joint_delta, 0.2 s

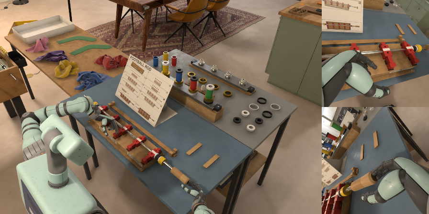R joints 20 53 -4 107 116 -56 84, 516 -220 56, 1 100 -2, 85 -2 -53, 46, tips 12 10 105, 18 68 104, 3 68 104. L joints 21 80 2 122 125 -74 86, 429 229 114, -25 -78 -57, -91 -1 42, 33, tips 12 -8 104, 13 -70 106, 5 -37 62. Torso joints 186. Base. Camera -50 -651 1089, 53 56 -64, 73 -68 0

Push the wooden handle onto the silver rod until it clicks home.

R506496497490522486486502t500500500i499501501m500501501 L498499502498501499498499t500500500i500500500m500500501 B500500501
